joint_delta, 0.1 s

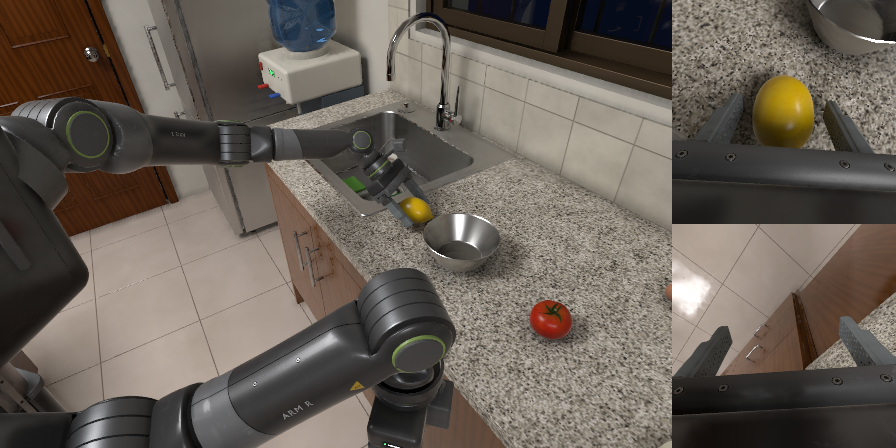R joints 61 -21 58 -4 -116 29, 596 67 1063, 0 0 -100, 0 100 0, 110. L joints 7 60 53 103 -51 116, 511 663 936, 69 -18 -70, -26 -97 0, 82. Torso joints 823. Camera 640 -163 1556, -30 73 -61, 95 30 -10

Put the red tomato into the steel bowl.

L496504506503500504500
